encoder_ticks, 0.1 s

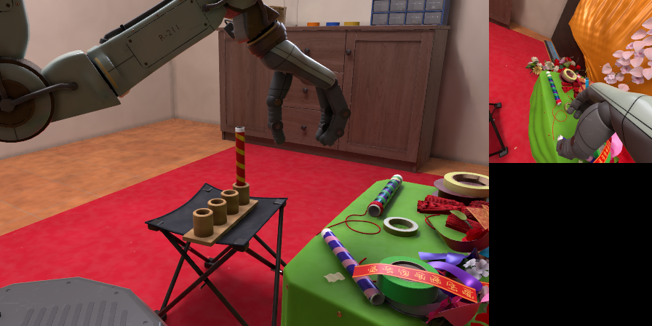R joints -14 -5 125 -9 -84 13, 509 93 594, -1 1 -100, 100 0 -1, 58, tips 20 17 149, 27 95 150, 5 95 150, -16 95 145. Torso joints 378. Camera 285 -566 765, 17 93 -31, 98 -18 0
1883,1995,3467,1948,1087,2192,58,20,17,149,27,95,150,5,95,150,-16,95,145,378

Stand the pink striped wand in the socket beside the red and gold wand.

1970,1989,3434,1994,1140,2119,51,20,19,149,27,90,150,5,90,150,-16,90,145,378
